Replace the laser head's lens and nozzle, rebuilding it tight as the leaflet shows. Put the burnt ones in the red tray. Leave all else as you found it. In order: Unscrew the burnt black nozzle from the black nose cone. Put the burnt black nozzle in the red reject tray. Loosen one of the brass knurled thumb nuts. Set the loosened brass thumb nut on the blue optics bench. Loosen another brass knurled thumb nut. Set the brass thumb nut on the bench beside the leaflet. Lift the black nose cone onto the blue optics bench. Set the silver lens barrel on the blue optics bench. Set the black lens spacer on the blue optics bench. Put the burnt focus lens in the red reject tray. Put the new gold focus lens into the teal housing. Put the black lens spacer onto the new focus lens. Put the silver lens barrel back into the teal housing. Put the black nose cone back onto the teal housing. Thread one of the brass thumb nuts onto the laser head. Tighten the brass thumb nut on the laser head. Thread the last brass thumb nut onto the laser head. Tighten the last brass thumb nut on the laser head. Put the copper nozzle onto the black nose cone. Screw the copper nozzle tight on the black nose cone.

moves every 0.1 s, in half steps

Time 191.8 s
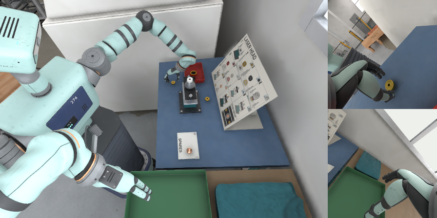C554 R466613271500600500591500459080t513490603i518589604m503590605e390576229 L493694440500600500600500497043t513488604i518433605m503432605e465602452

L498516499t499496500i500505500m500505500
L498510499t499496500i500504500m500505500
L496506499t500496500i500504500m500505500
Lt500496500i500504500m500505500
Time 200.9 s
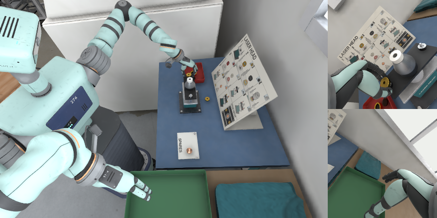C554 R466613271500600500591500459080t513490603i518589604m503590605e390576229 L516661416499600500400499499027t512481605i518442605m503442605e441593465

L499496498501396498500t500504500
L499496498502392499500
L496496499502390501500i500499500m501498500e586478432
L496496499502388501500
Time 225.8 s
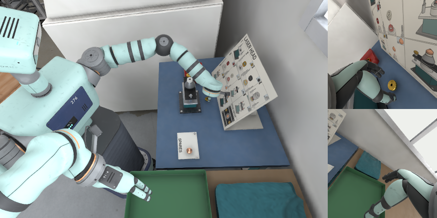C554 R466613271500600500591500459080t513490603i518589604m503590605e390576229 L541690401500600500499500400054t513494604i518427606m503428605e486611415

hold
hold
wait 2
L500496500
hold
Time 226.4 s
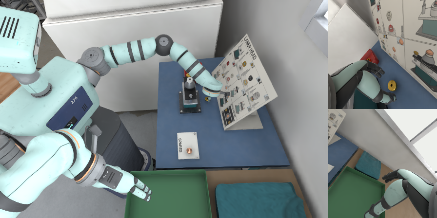C554 R466613271500600500591500459080t513490603i518589604m503590605e390576229 L542690401500600500499500400054t513494604i518427606m503428605e486611415

L498498501
hold
hold
L498502499501502498500t500497500i500502500m500503500
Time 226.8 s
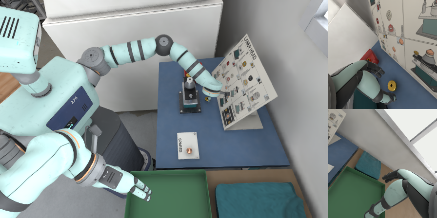C554 R466613271500600500591500459080t513490603i518589604m503590605e390576229 L542690401500600501499501400054t513494604i518427606m503428605e486611415

L498508499500504500500t500495500i500504500m500505500
L498514501500504500500t500495500i500504500m500505500
L498518501t500495500i500504500m500505500
L498518499t500496500i500505500m500505500
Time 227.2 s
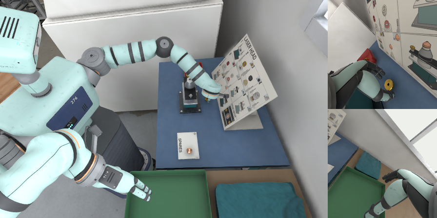C554 R466613271500600500591500459080t513490603i518589604m503590605e390576229 L542694402500600501497501400043t513489604i518432606m504434605e486614414

L498516499t500496500i500505500m500505500
L498512499t500496500i500505500m500505500
L498506501t500496500i500506500m500505500
Lt500496500i500506500m500505500
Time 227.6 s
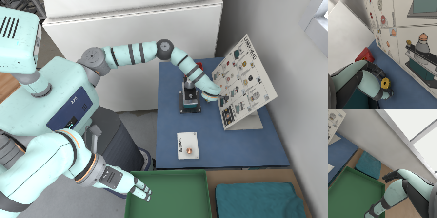C554 R466613271500600500591500459080t513490603i518589604m503590605e390576229 L542697402500600501497501400032t513484604i518439606m504440605e486616413

Lt500496500i500506500m500505500
Lt499496500i500506500m500505500
L498496499500498500500t499496500i500506500m500505500
Lt500496500i500506500m500506500
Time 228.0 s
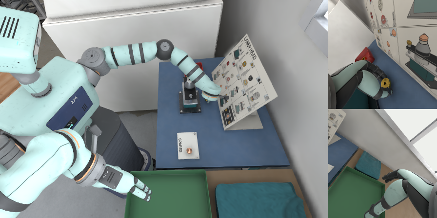C554 R466613271500600500591500459080t513490603i518589604m503590605e390576229 L542697402500600501498501400024t512481605i518445606m504445606e487616413

Lt500497499i500503499m500501499
Lt501490498i499506498m500502499
L496496499498498499500t502484496i499509497m500504498
L498490499t502482496i499510497m500505498
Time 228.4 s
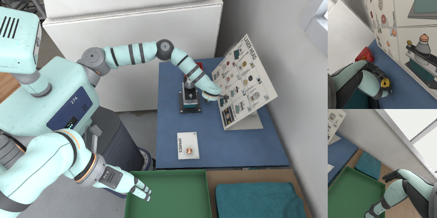C554 R466613271500600500591500459080t513490603i518589604m503590605e390576229 L542697401500600500499500400021t513480604i518446606m503446605e487616413

L498480501t502482495i500512496m500507497
L494462500
L492442498502498501500t501483495i499512496
L486418490500494500500m501506498
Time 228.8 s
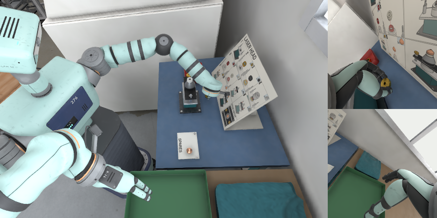C554 R466613271500600500591500459080t513490603i518589604m503590605e390576229 L541687401500600500500500400021t513479604i518446606m503446605e486611415

L477400486500486500500
L472394482500470500500
L470392480500454500500
L468392479501436502500
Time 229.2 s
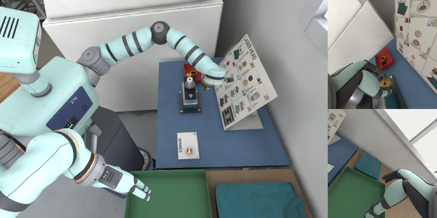C554 R466613271500600500591500459080t513490603i518589604m503590605e390576229 L535665397501600500526500403021t513479604i518446606m504446605e484597416

L468396479501420502500
L466414479499404502500
L464438478500394500500
L466464479500390500500
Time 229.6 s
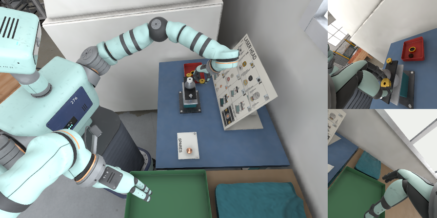C554 R466613271500600500591500459080t513490603i518589604m503590605e390576229 L529649392501600501584499446021t513479604i518446606m504446605e484591411

L466484479498390501500
L468496481498390501500
L469500484499390502500
L471502486499390502500e478548583
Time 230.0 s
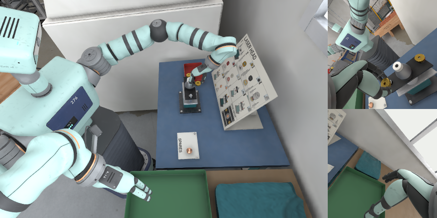C554 R466613271500600500591500459080t513490603i518589604m503590605e390576229 L523648389501600501599499515021t513479604i518446606m504446605e483599422

L471502486498388501500e465550594
L473504485496388499500e457542594
L477506486496388499500
L481512487496388501500
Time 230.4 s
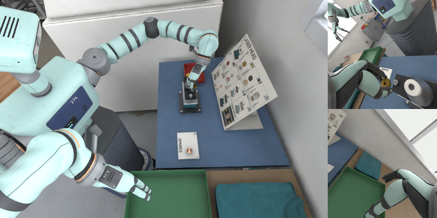C554 R466613271500600500591500459080t513490603i518589604m503590605e390576229 L518651385501600502546498589021t513479604i518446606m504446605e473606443

L482518489496390501500
L486522490496398499500
L487524493496412499500
L491518494496438499500
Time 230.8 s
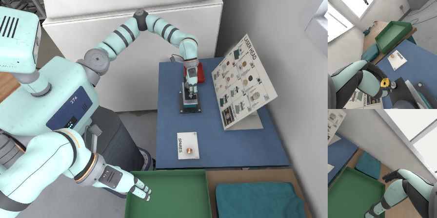C554 R466613271500600500591500459080t513490603i518589604m503590605e390576229 L515656384500600501478499598021t513479604i518446606m504446605e461602455

L493510496496460499500
L496506499498480499500
L498502499
hold
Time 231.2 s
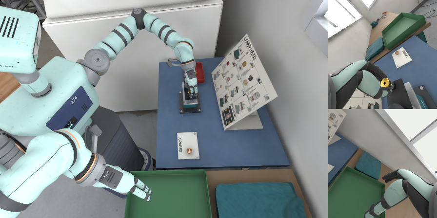C554 R466613271500600500591500459080t513490603i518589604m503590605e390576229 L515658383500600500466500594021t513479604i518446606m504446605e458601457

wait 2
L497498497
L495502497
L497500497
hold
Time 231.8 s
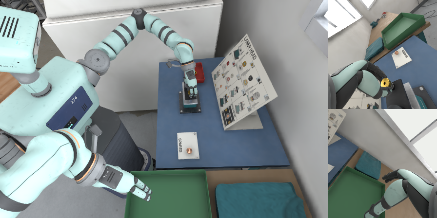C554 R466613271500600500591500459080t513490603i518589604m503590605e390576229 L515658383500600500466500594021t513479604i518446606m504446605e459601457

hold
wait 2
L496502499
L498504499
L498504499
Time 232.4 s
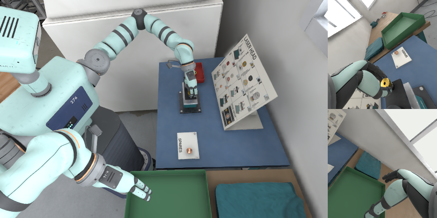C554 R466613271500600500591500459080t513490603i518589604m503590605e390576229 L515659383500600500466500594021t513479604i518446606m504446605e459602457

L498504499
L496504499
L496502499
L499502498
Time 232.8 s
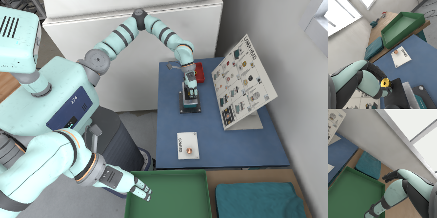C554 R466613271500600500591500459080t513490603i518589604m503590605e390576229 L515661383500600500466500594021t512480604i518446605m504446605e459602457

hold
hold
hold
L496498499500512500500
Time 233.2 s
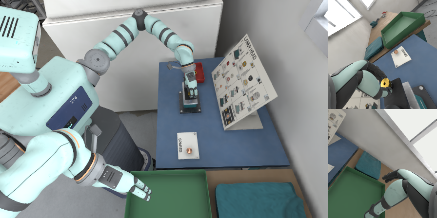C554 R466613271500600500591500459080t513490603i518589604m503590605e390576229 L515661383500600500466500594021t512480604i517447605m504447605e459602457

L496498499500526500500
L496500499499544502500
L496500499502562501500
L496500499502584501500
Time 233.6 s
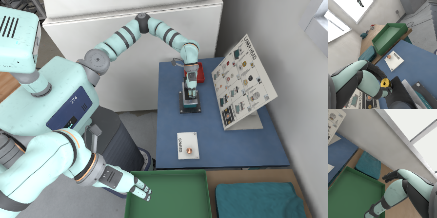C554 R466613271500600500591500459080t513490603i518589604m503590605e390576229 L515661383500600501497499600021t513480604i517447605m504447605e463606454

L496500499500602500500
L496500499500610500500
L496500501502610501500
L496498501502610501500
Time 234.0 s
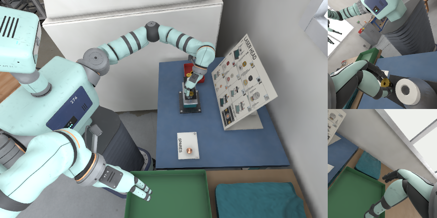C554 R466613271500600500591500459080t513490603i518589604m503590605e390576229 L515661383501600500570500572021t513480604i517447605m504447605e475611441

L496498499502610501500
L496500499502610501500
L496498499502610501500
L496498499502610501500
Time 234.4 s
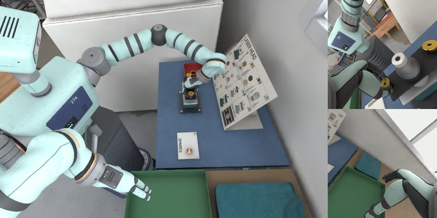C554 R466613271500600500591500459080t513490603i518589604m503590605e390576229 L515661384500600499600500497021t514481604i517447605m504447605e483605425

L496498499502610501500i500510497m500504499
L498498499502610499500
L498498499502612499500
L498498499502612499500
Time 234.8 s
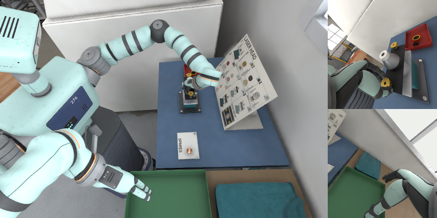C554 R466613271500600500591500459080t513490603i518589604m503590605e390576229 L515661384500600499565499424021t515480604i518447605m504447605e484595417

L498498499502610501500
L498498499502610501500
L498498499502610501500t497482495
L498498499500610500500
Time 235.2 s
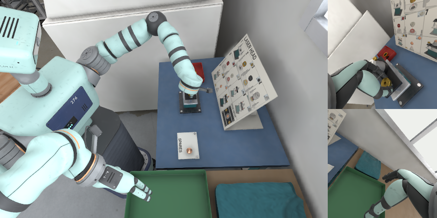C554 R466613271500600500591500459080t513490603i518589604m503590605e390576229 L515661384500600501488501401021t515480604i518446606m504447605e481588420

L499498498500610500500
L496498499500610500500
L496498499500610500500
L496498499499610502500
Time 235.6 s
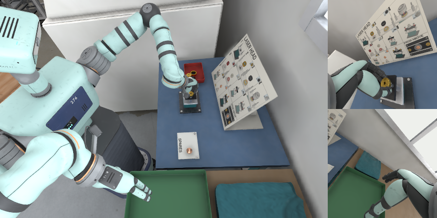C554 R466613271500600500591500459080t513490603i518589604m503590605e390576229 L516661383500600501418501442021t512479604i518446606m504446606e474586434

L496498499498610501500
L496500499498610499500t501484496i499512496m500507497
L496498499498604499500
L496498499498564499500
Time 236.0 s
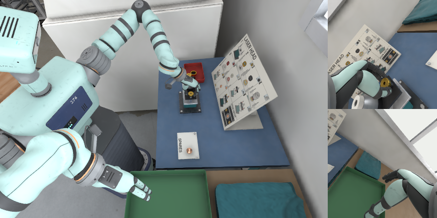C554 R466613271500600500591500459080t513490603i518589604m503590605e390576229 L516661383500600501402500519021t512479604i518446606m503446605e462589450

L498498499498522499500
hold
hold
Lt501487497i499508498m500504499
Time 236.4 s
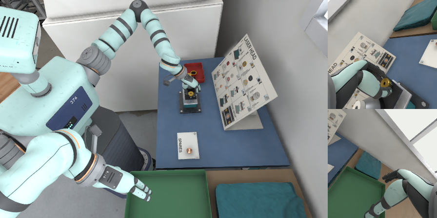C554 R466613271500600500591500459080t513490603i518589604m503590605e390576229 L516661383500600501404500529021t512480604i518447605m503446605e461589451

L498498501500498500500t500496499i500503499m500502499
L498498501500496500500t500501500i500499500m500499500
L498498499500488500500t500501500i500499500m500499500
L496498499500460500500t500502500i500498500m500498500
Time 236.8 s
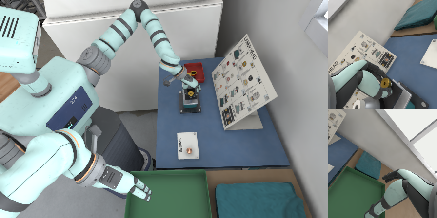C554 R466613271500600500591500459080t513490603i518589604m503590605e390576229 L516661383500600500403500524024t512481604i518445606m503445605e461589451

L496498499500430500500t500502500i500498500m500498500
L498498499500408500500t500505500i500493500m500493500e552488435
L498496499501396498500t501503500i500492499m501492499
L498494499502390499500i499494500m501495500
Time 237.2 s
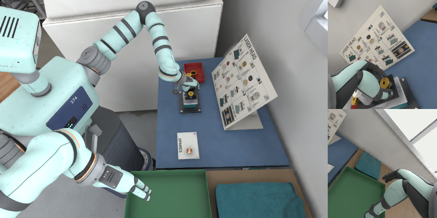C554 R466613271500600500591500459080t513490603i518589604m503590605e390576229 L516662383500600499408499461034t512485604i518439605m503438605e471588439

L496496499502390499500i499498500
L496496499502390499500
L496496499502390501500i500501500
L496496499502390501500t500499500
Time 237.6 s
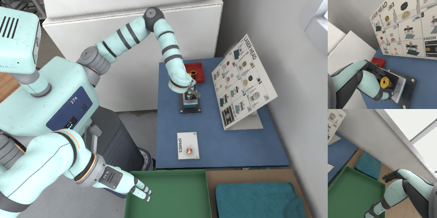C554 R466613271500600500591500459080t513490603i518589604m503590605e390576229 L515661383500600500467500406036t513485604i517436605m504436605e480588423

L498496499500390500500
L498496499500390500500
L496498501500392500500
L496498501500392500500
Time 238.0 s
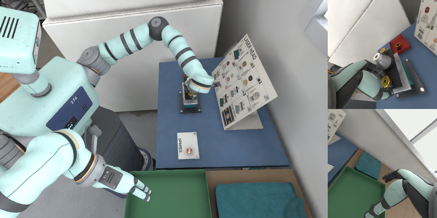C554 R466613271500600500591500459080t513490603i518589604m503590605e390576229 L515661383500600500549500413035t513484604i518437605m504436605e484594416

L498498501500392500500
L498498501500392500500
L498498501500394500500
L498498501501394498500
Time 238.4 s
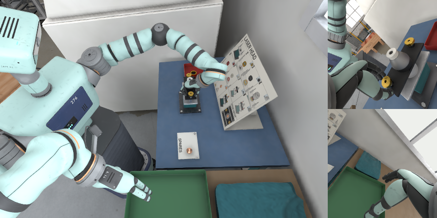C554 R466613271500600500591500459080t513490603i518589604m503590605e390576229 L515661383500600500597500477035t513484604i518437605m504436605e484602421

L497498503501392498500
L497498503498392499500
L496496501498392499500
L496496501499390498500
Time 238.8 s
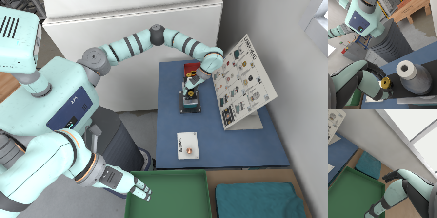C554 R466613271500600500591500459080t513490603i518589604m503590605e390576229 L515662383499600501583500556035t513484604i518437605m504436605e478611436

L498496501499390498500
L498496499499390498500
L496496499499390498500
L496496499499392498500
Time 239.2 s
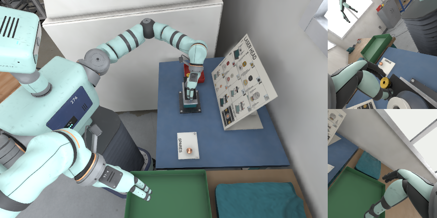C554 R466613271500600500591500459080t513490603i518589604m503590605e390576229 L515662384499600502513498599035t513484604i518437605m504436605e466609452

L497496497497400495500
L495494497497438495500
L495494497497480497500
hold
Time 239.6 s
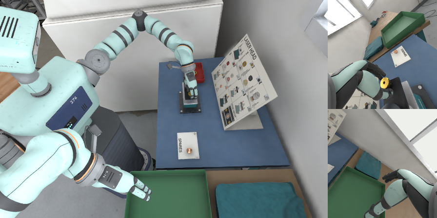C554 R466613271500600500591500459080t513490603i518589604m503590605e390576229 L515661383500600500465500594035t513484604i518437605m504436605e459604457

hold
Lt500498500i500503500m500503500
Lt500495500i500506500m500505500
L496496499500502500500m500505500
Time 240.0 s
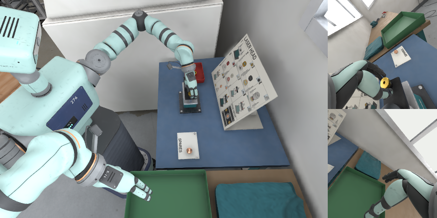C554 R466613271500600500591500459080t513490603i518589604m503590605e390576229 L515661383500600500465500594031t513482604i518440606m504439605e459603457

L496496499500504500500t500496500i500506500m500505500
Lt500496500i500506500m500505500
L498498499500502500500t500501500i500502500m500506500
L498498499501508498500t500497499i500503499m500501499
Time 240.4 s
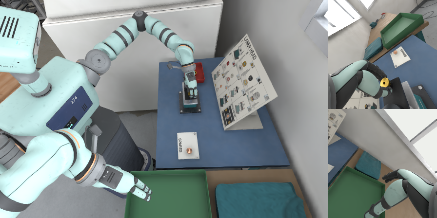C554 R466613271500600500591500459080t513490603i518589604m503590605e390576229 L515661383500600500468500595024t513480605i518444606m504444606e459604457

L498498499501516498500t501490498i500507498m500502499
L498498501500538500500t501483496i500510497m500504498
L498496501502564501500t501483495
L498498499502586501500i499511497m500506498
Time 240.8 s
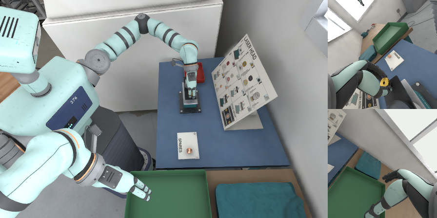C554 R466613271500600500591500459080t513490603i518589604m503590605e390576229 L515661384500600500496500600021t514478604i518445605m504444605e463607455

L498498499500602500500t500484496m500507498
L499496498500608500500
L499498498502610501500
L499498498502610501500
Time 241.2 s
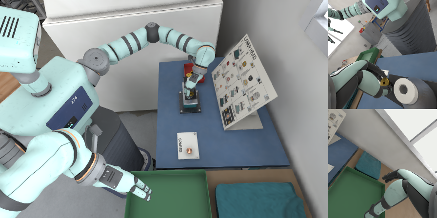C554 R466613271500600500591500459080t513490603i518589604m503590605e390576229 L515662384500600500569500573020t515478605i518445605m503445605e475612441

L499498498502610501500
L499498496502610499500t498484495m501505498
L499496496502610499500
L497496495502610499500
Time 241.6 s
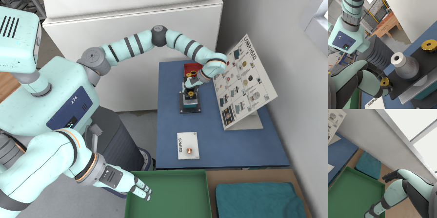C554 R466613272500600500591500459080t513490603i518589604m503590605e390576229 L515662384500600499600500498021t515478605i518445606m504445605e483606425

L497498495502612499500
L497496495504612499500
L495496495504610499500t496484495
L495496497502610499500
